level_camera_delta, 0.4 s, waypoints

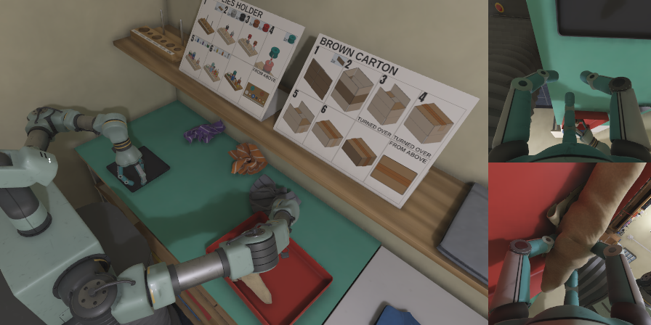R 60 1002 490, -55 67 -51, -48 -75 -46, 26, tips 0 -25 146, 12 17 144, -11 13 143. L -352 943 806, 22 96 -19, 19 15 97, 39, tips 0 27 146, 24 -14 147, -24 -14 147. Base. Camera 1043, 4 71 70, 100 -6 0

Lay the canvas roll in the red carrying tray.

R500500499500500500525t500493501i519498503m479503504 L500500500i499500500m501500500 B500500500
